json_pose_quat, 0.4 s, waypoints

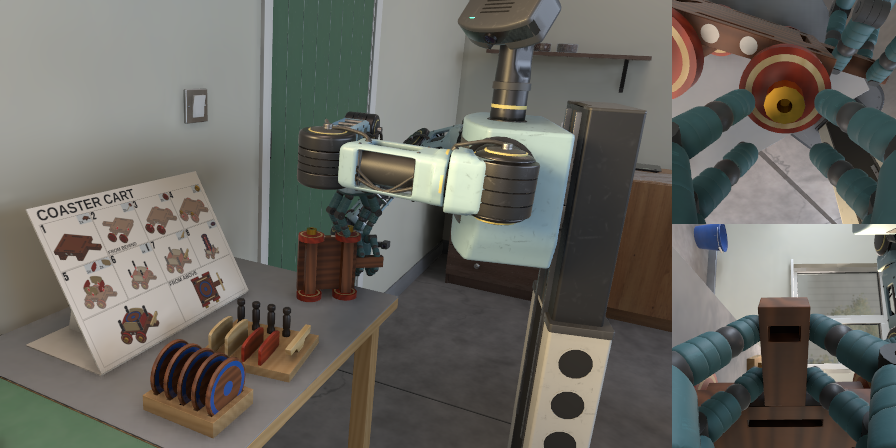R 305 -190 76, -40 91 0, 0 0 100, 19, tips 18 -17 130, 19 18 130, -19 18 130, -19 -17 130. L 338 -130 171, 2 -1 -100, -76 -64 -1, 33, tips 19 25 131, 19 -24 131, -19 -24 131, -19 25 131. Base. Camera 157 1051 533, 17 -94 -28, -98 -20 5
{"right": {"position": [0.305, -0.190, 0.076], "rotation": [0.146, 0.146, -0.692, -0.692], "gripper": 0.019, "thumb": [0.018, -0.017, 0.130], "index": [0.019, 0.018, 0.130], "middle": [-0.019, 0.018, 0.130], "ring": [-0.019, -0.017, 0.130]}, "left": {"position": [0.338, -0.130, 0.171], "rotation": [0.002, -0.907, 0.422, -0.012], "gripper": 0.033, "thumb": [0.019, 0.025, 0.131], "index": [0.019, -0.024, 0.131], "middle": [-0.019, -0.024, 0.131], "ring": [-0.019, 0.025, 0.131]}, "base": [0.000, 0.000, 0.000]}

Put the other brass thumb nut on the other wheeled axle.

{"right": {"gripper": 0.004, "thumb": [0.018, 0.007, 0.119], "index": [0.019, -0.022, 0.104], "middle": [-0.019, -0.022, 0.104], "ring": [-0.019, 0.022, 0.103]}, "left": {"position": [0.332, -0.147, 0.171], "rotation": [0.008, -0.998, -0.062, -0.008]}}
